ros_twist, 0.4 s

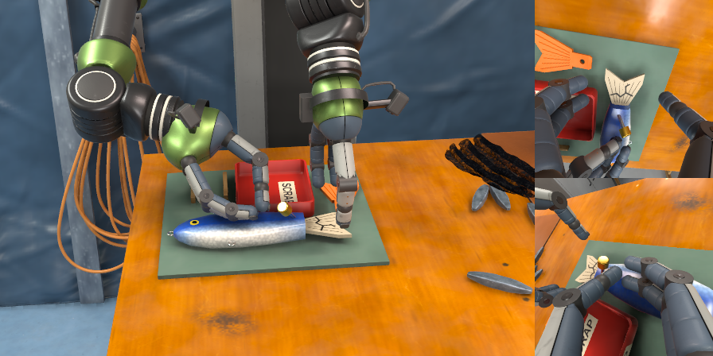R 601 0 53, 50 66 -56, 56 -74 -38, 0, tips 0 -11 145, 12 9 147, -12 4 143. L 581 99 59, 1 0 -100, 97 23 1, 81, tips 0 49 144, 12 -48 144, -12 -48 145. Camera 1411 119 516, -88 -11 -46, -11 99 -3

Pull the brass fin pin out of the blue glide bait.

right_twist: {linear: {x: 0.000, y: 0.000, z: 0.000}, angular: {x: 0.00, y: 0.00, z: 0.00}}
right_gripper: {position: 0.025}
right_thumb: {thumb_x: 0.000, thumb_y: 0.000, thumb_z: 0.000}
right_index: {index_x: 0.000, index_y: 0.000, index_z: 0.000}
right_middle: {middle_x: 0.000, middle_y: 0.000, middle_z: 0.000}
left_twist: {linear: {x: 0.000, y: 0.000, z: 0.000}, angular: {x: 0.00, y: 0.00, z: 0.00}}
left_gripper: {position: 0.126}
left_thumb: {thumb_x: 0.000, thumb_y: 0.024, thumb_z: -0.002}
left_index: {index_x: 0.000, index_y: -0.032, index_z: -0.002}
left_middle: {middle_x: 0.000, middle_y: -0.032, middle_z: -0.002}
